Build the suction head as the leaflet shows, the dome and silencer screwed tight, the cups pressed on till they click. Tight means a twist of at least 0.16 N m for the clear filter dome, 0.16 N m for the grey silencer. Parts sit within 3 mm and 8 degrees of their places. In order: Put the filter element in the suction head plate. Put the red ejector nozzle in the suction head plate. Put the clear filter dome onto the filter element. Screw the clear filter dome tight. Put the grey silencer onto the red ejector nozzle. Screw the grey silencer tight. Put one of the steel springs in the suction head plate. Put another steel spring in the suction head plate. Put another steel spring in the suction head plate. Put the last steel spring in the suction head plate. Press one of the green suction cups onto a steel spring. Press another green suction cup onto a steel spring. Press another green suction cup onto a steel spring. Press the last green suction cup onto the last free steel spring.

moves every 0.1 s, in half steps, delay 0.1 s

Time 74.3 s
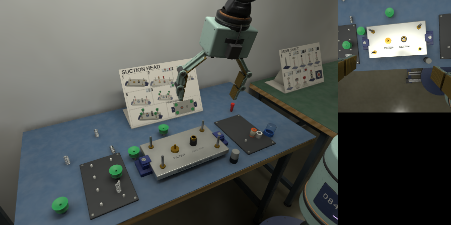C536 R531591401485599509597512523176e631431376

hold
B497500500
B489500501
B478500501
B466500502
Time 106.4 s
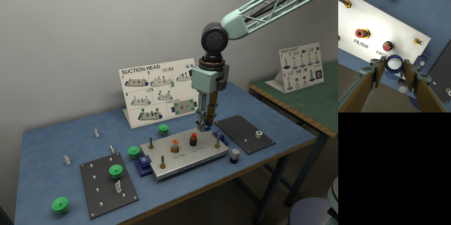C536 R535634424502600497568501573046e638497413

R391498463503468506500
R402522467503478504500
R420544472501486504500
R448556483499492506500
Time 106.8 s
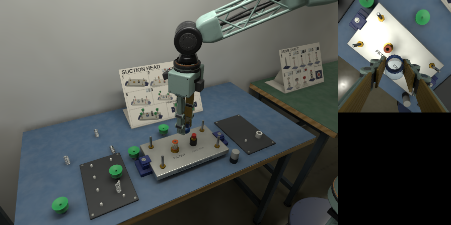C536 R513633417502600501550498587046e623510409

R479550496499496506500
R498528500
hold
hold
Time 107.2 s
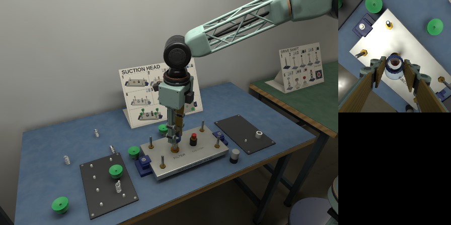C536 R507643415500600501546499589046e617516408

hold
R498506500500500498500
R496510503
R498512502
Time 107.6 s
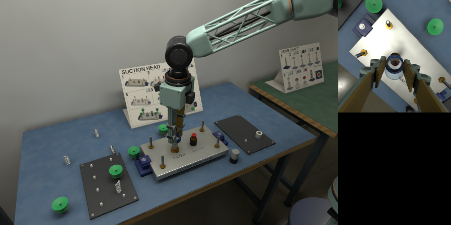C536 R507643415500600501546500589046e617516408

R500512500
R500518500
R500526500
R500530500
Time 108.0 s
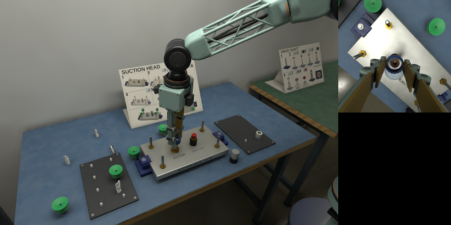C536 R506647416500600501546499589046e615518408

R500528500
R500526500
R500524500
R500520500
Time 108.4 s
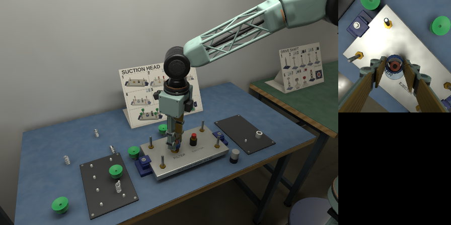C536 R506652416500600501546499589046e614520408

R500514500
R500510500
R500510500
hold
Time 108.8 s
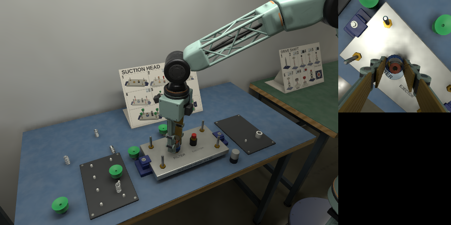C536 R506655416500600501546499589046e613521408

hold
hold
R498500500498534500500
R498500500498568500500
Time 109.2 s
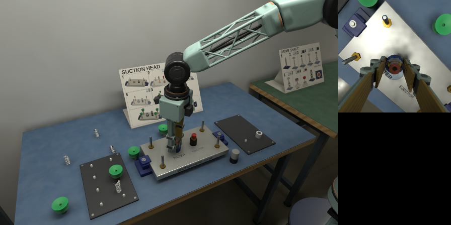C536 R507656416500600501546499589046e613521408

R498502500500584500500
R500502498500584500500
R498502498500584500500
R498502498500584500500
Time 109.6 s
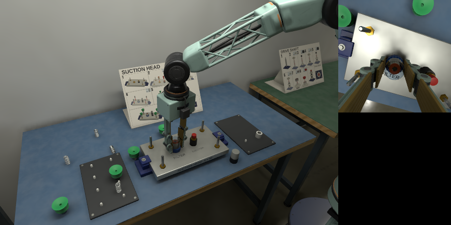C536 R507656416500600500586499552046e613521409

R498502500500584502500
R498502500500584502500
R498502498500584500500
R498502498498582500500
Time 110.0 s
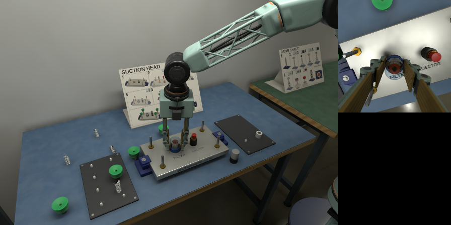C536 R507656416500600501599500484046e613521409

R498502498500582502500
R498502500500584500500
R498502498500584500500
R498502500498584502500
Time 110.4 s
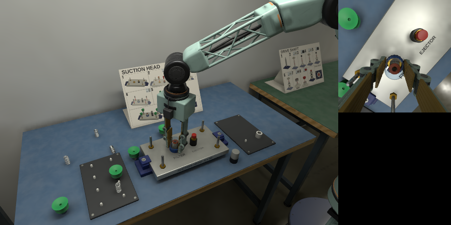C536 R507656416501600501572500430046e613521408

R498502498498584502500
R498502500500584502500
R498502498500582500500
R498502498500582500500
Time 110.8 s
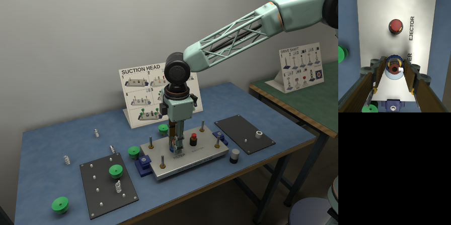C536 R507656416500600500526500403046e613521409

R498502498500584502500
R498502498500584500500
R498500498500584500500
R498500500500584500500
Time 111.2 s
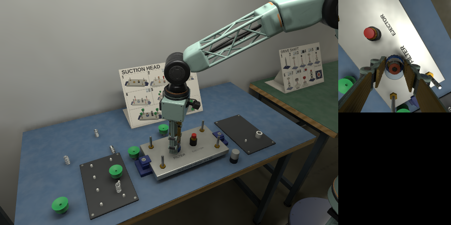C536 R507656416500600500465500406046e613521409

R500500498500582502500
R500500498500582502500
R498502498500584500500
R498502498500584500500
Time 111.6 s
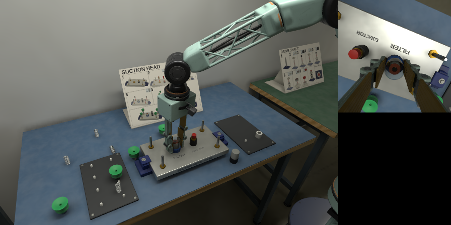C536 R507657416500600500418500443046e613521409

R498502498500582500500
R498500498500582500500
R498500498498584500500
R498500498498584500500
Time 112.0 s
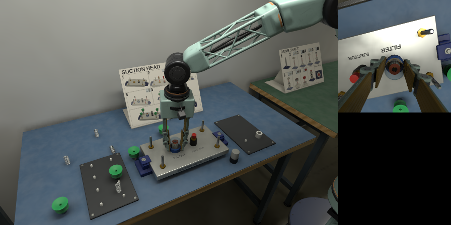C536 R507657416500600500400500509046e613521409

R498500498500582500500
R498500498500582500500
R498500498500584500500
R498502498498584500500
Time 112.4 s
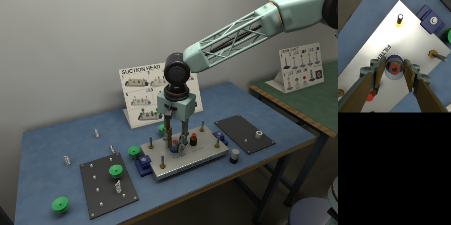C536 R507657416500600501424500565046e613521408

R498502498498582500500
R498500498500582502512
R498502498500564500500
R498500498498532500500
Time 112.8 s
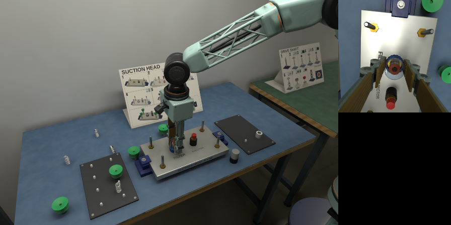C536 R507657416500600501474499596046e613521408

R500500500
hold
hold
hold
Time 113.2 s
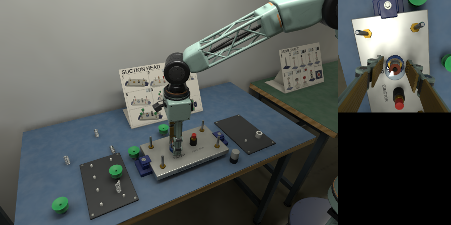C536 R507657416500600500481500598058e613521409

hold
R500500500500466500500
R500500500500432500500
R500500500500418500500
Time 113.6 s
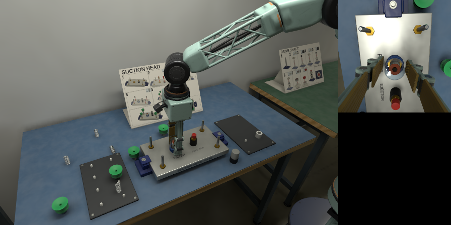C536 R507657416500600500458500591058e613521409

R500500500500418500500
R500500500500418500500
R500500500500418500500
R500500500500418500500
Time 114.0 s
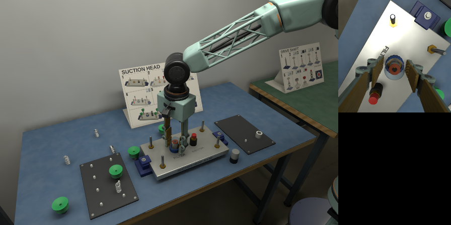C536 R507657416500600500414500550058e613521409

R500500500500418500500
R500500500500418500500
R500500500500418500500
R500500500500418500500
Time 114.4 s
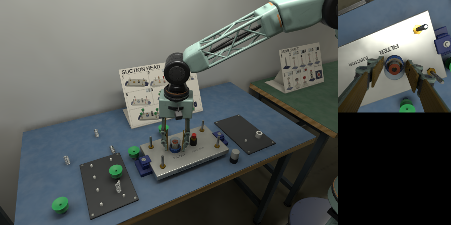C536 R507657416500600500400500492058e613521409

R500500500500418500500
R500500500500418500500
R500500500500420500500
R500502500500420500500
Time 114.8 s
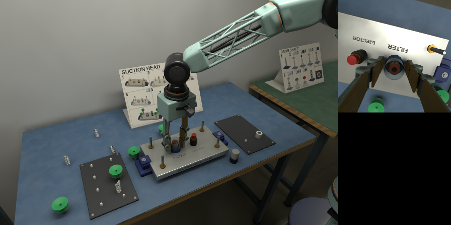C536 R507657416500600500419500442058e613521409

R500500500500418500500
R500500500500418500500
R500500500500418500500
R500500500500418500500
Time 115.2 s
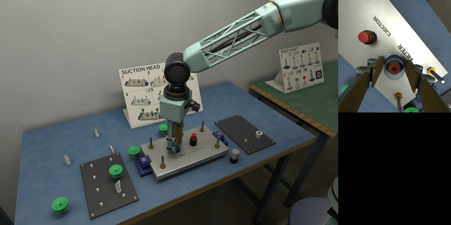C536 R507657416500600500466500406058e613521409

R500500500500418500500
R500500500500418500500
R500500500500418500500
R500500500500418500500
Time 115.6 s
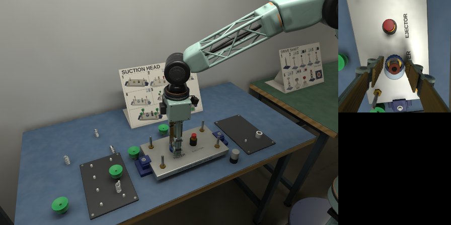C536 R507657416500600500526500403058e613521409

R500500500500418500500
R500500500500418500500
R500500500500420500500
R500500500500420500500
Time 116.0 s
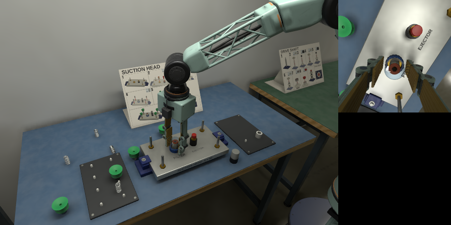C536 R507657416500600500581500442058e613521409

R500500500500418500500
R500500500500418500500
R500500500500418500500
R500500500500418500500
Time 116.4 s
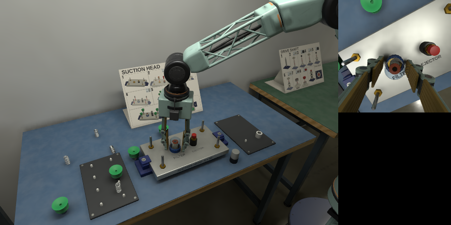C536 R507657416500600500600500491058e613521409

R500500500500418500500
R500500500500418500500
R500500500500418500500
R500500500500418500500
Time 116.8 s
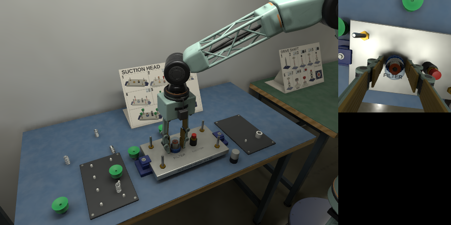C536 R507657416500600500582500557058e613521409

R500500500500418500500
R500500500500418500500
R500500500500428500478
R500500500500458500500
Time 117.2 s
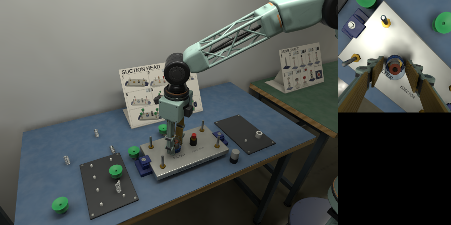C536 R507657416500600500543500590058e613521409

R500500500500486500500
hold
R500500500500500500500
hold
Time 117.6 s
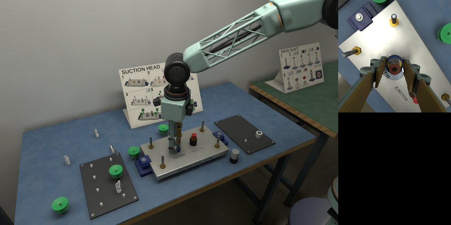C536 R507657416500600501532499595046e613521409

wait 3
R500500500500534500500
R500500500500568500500
R500500498500582500500
R500500498500582500500
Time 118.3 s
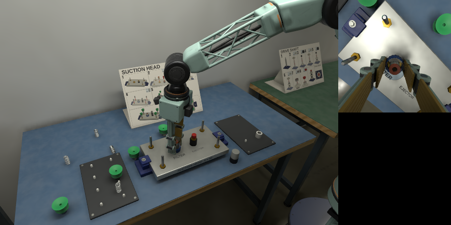C536 R507657416500600500553499585045e613521409

R500500498500582500500
R500500500500582500500
R500500498500582500500
R500500498500582500500
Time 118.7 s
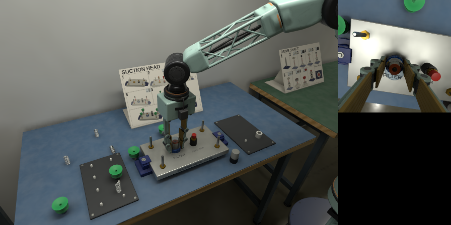C536 R507657416500600500592500539045e613521409

R500500498500582500500
R498500498500582500500
R498500498500582500500
R498500498500582500500
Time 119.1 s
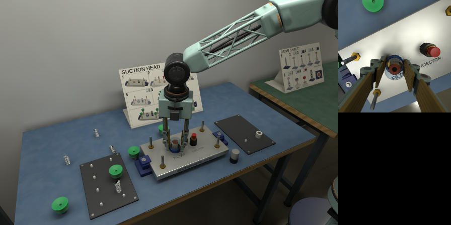C536 R507657416500600500596500472045e613521409

R498500498500582500500
R498500498500582500500
R498500498500582500500
R498500498500582502500
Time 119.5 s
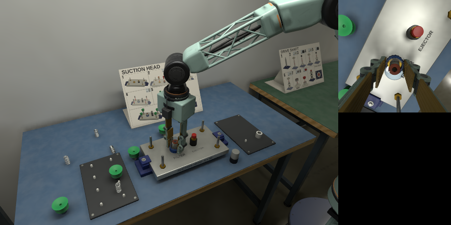C536 R507657416501600500562500422045e612521409

R498500498500582502500
R498500498500582500500
R498500498500582500500
R498500498500582502500
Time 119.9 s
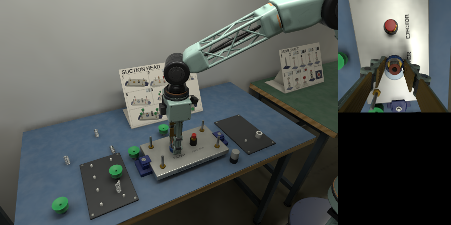C536 R507657416501600500514500401045e612522409

R498500498500582502500
R498500498500582502500
R498500500500582500500
R498500498500582500500
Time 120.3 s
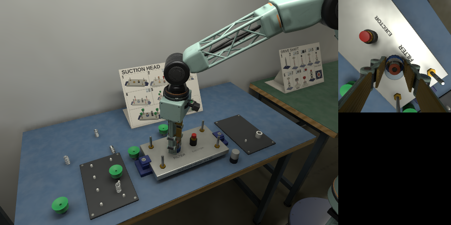C536 R507657416500600500448500415045e613521409

R498500498500582500500
R498500498500582500500
R498500500500582500500
R498500498502582500500
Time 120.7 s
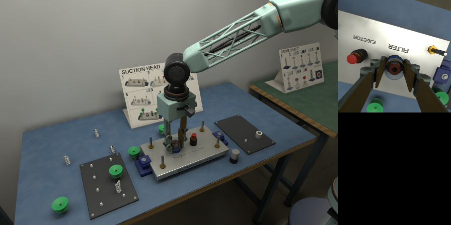C536 R507657416500600500412500453045e613521409

R498500498502582500500
R498500498500582500500
R498500500500582500500
R498500500500582500500
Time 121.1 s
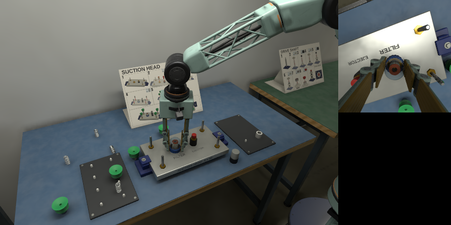C536 R507657416500600500402500519045e613521409

R498500498500582500500
R498500498500582500500
R498500498500582500500
R498500500500582500500
